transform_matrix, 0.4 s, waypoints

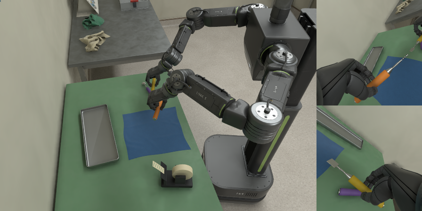R 573 -24 79, 5 0 -100, 100 0 5, 13, tips 13 24 105, 20 50 106, 6 50 105, -8 35 47, -18 35 43. L 518 283 215, 0 0 -100, -99 17 0, 13, tips 13 -24 104, 19 -50 106, 5 -50 106, -8 -34 48, -18 -34 43. Base. Camera 442 976 912, 7 -71 -70, -100 -9 -2
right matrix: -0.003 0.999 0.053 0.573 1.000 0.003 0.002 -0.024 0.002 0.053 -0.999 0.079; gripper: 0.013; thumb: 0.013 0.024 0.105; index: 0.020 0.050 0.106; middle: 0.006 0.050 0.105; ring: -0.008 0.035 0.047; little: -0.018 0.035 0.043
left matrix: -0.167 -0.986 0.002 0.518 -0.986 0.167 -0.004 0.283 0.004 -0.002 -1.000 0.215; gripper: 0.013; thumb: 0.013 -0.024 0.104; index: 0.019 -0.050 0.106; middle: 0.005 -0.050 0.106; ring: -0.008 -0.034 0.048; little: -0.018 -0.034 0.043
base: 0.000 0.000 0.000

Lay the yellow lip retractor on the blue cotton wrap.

right matrix: -0.003 0.999 0.053 0.573 1.000 0.003 0.002 -0.025 0.002 0.053 -0.999 0.079; gripper: 0.000; thumb: 0.015 0.037 0.101; index: 0.019 0.044 0.104; middle: 0.005 0.044 0.103; ring: -0.008 0.034 0.047
left matrix: -0.167 -0.986 0.001 0.518 -0.986 0.167 -0.004 0.281 0.004 -0.002 -1.000 0.215; gripper: 0.000; thumb: 0.014 -0.036 0.101; index: 0.018 -0.043 0.104; middle: 0.005 -0.044 0.103; ring: -0.008 -0.034 0.047
base: 0.017 0.027 0.090
